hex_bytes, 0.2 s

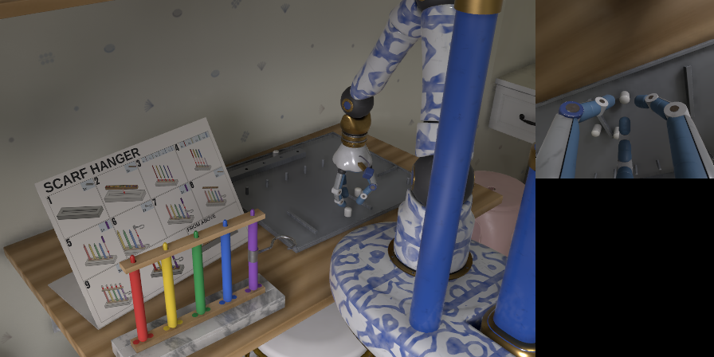R 199 776 1273, 0 100 0, -97 0 24, 33, tips 0 -25 147, 21 12 147, -21 12 146. Base. Camera 834, 0 49 87, 100 0 0

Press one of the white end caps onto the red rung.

800800800800800800C36800800800800800800800800800800800800
